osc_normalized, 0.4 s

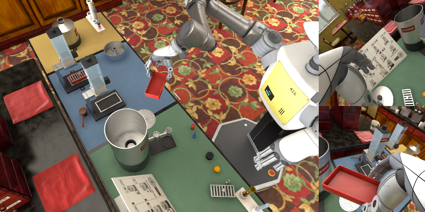R 628 -184 341, 13 24 -96, 82 -57 -4, 58, tips 13 14 134, 25 87 135, 7 88 135, -11 46 60. L 414 280 442, 0 0 -100, -100 -10 0, 77, tips 11 -5 134, 26 -97 136, 7 -98 135, -11 -43 71. Base. Camera 789 403 1076, -14 -51 -85, -96 27 0

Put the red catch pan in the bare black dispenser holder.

[0.150, -0.587, -0.056, 0.000, 0.007, -0.233, 0.18, 0.000, 0.000, 0.000, 0.000, 0.000, 0.000, 0.000, 0.000, 0.000, 0.000, 0.000, 0.000, 0.000, -0.002, 0.001, 0.000, 0.000, 0.000, -0.48, 0.000, 0.000, 0.000, 0.000, 0.000, 0.000, 0.000, 0.000, 0.000, 0.000, 0.000, 0.000, 0.000, 0.000, 0.000]
